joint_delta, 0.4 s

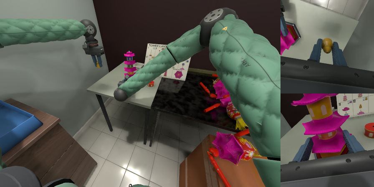R joints 113 -2 -126 111 -155 93 133, 758 189 85, 99 -1 -14, -1 -100 0, 74. L joints 127 60 -120 105 108 -89 33, 731 401 210, 0 0 -100, 14 99 0, 25. Torso joints 466. Camera 146 18 476, 76 11 -64, 15 -99 0

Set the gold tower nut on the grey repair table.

R494504490463489463491500 L431516490528441566179475
